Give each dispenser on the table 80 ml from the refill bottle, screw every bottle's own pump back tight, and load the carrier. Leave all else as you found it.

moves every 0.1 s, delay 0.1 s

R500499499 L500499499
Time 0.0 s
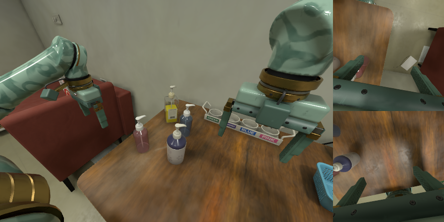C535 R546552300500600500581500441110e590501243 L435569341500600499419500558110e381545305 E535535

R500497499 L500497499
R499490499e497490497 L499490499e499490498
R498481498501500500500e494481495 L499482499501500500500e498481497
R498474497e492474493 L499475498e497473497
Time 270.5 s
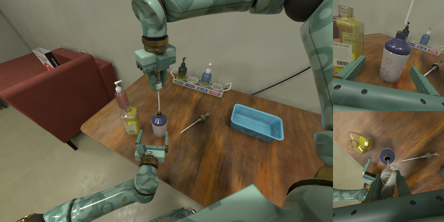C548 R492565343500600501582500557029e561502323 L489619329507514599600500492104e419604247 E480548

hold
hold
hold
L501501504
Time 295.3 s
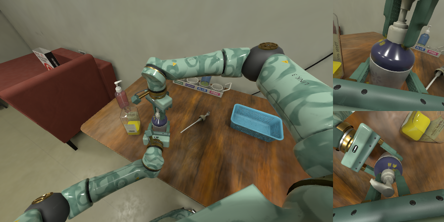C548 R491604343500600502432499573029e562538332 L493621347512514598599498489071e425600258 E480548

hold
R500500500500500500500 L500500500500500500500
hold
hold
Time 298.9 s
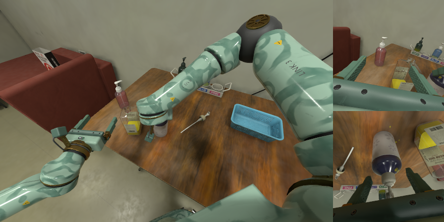C548 R491604343503581558400501503079e550524330 L431590331509514599600500491100e373568228 E480548

L456469508
L458470507
R501500500500500500460 L464475506
R501500500500500500460 L474482504
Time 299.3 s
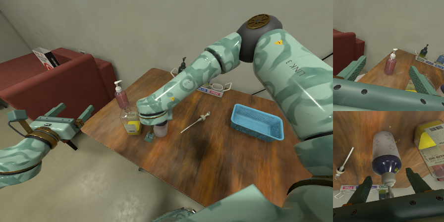C548 R491603343503581558400501503079e550524330 L413578334509514599600499491100e368557221 E480548

R500500499500500500460 L484489503
R500499499500500500486 L494495501
hold
hold
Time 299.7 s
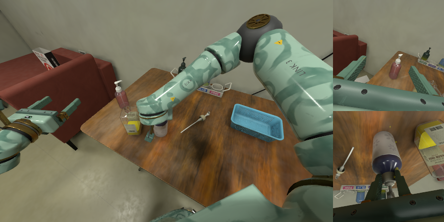C548 R491603343502581559400501503029e550524331 L408574335509514599600499491100e368555219 E480548

R500501500500500500494
hold
hold
hold
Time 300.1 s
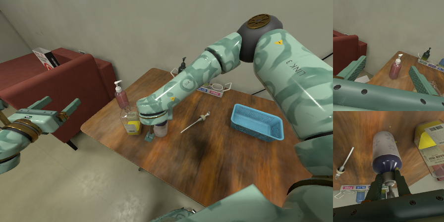C548 R491603343502581558400501503029e550524331 L408574335509514599600499491100e368555220 E480548

R502493501500499500500
R504484502500497500500
R510471505501493500500
R518465507501489500500
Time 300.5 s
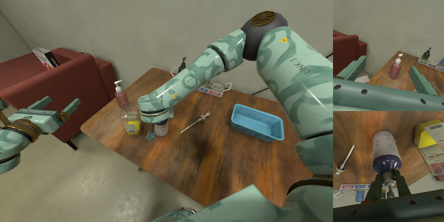C548 R492600343501581558400501501029e553522330 L408574335509514599600499491100e368555219 E480548

R529467512500484501500
R538475516500480501500e573488484
R545485520500479500500
R548491521500479500500 L500499499
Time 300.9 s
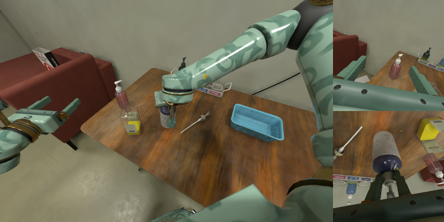C548 R505587349485581557403500475029e584515323 L408574335509514599600499491100e367555219 E480548

R548494521500479500500
R549494522501479500500e569529460
R550494523501479500500e559534458
R551495523500479500500
